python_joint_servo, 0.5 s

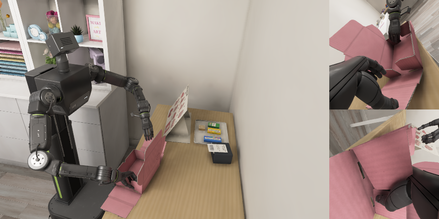R joints 23 44 -34 82 85 -39 -103, 572 -252 24, 65 -4 -76, 6 100 0, 0, tips 14 31 103, 18 41 105, 4 40 104, -10 38 102, -23 39 91. L joints 56 43 -74 102 63 -38 -11, 529 58 119, 23 -12 -97, -41 89 -21, 56, tips 12 -5 105, 18 -74 105, 3 -74 105, -10 -74 102, -24 -76 92. Torso joints 771. Base. Camera 945 -1017 979, -24 83 -50, 96 29 3
right.servo_j([0.393, 0.766, -0.599, 1.433, 1.485, -0.674, -1.794])
right.gripper.move(0.000)
right.move_thumb(0.014, 0.031, 0.103)
right.move_index(0.018, 0.041, 0.105)
right.move_middle(0.004, 0.040, 0.104)
right.move_ring(-0.010, 0.038, 0.102)
right.move_little(-0.023, 0.039, 0.091)
left.servo_j([0.970, 0.743, -1.290, 1.780, 1.100, -0.655, -0.185])
left.gripper.move(0.056)
left.move_thumb(0.012, -0.005, 0.105)
left.move_index(0.018, -0.074, 0.105)
left.move_middle(0.003, -0.074, 0.105)
left.move_ring(-0.010, -0.074, 0.102)
left.move_little(-0.024, -0.076, 0.092)
torso.move(0.771)
base.move(0.000, 0.000, 0.000)

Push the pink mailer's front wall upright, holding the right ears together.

right.servo_j([0.388, 0.756, -0.594, 1.416, 1.499, -0.663, -1.831])
right.gripper.move(0.001)
right.move_thumb(0.013, 0.057, 0.090)
right.move_index(0.014, 0.017, 0.091)
right.move_middle(0.004, 0.038, 0.102)
right.move_ring(-0.009, 0.035, 0.100)
left.servo_j([0.494, 0.506, -1.154, 2.146, 0.075, -1.013, 0.644])
left.move_thumb(0.012, -0.006, 0.105)
left.move_index(0.018, -0.073, 0.105)
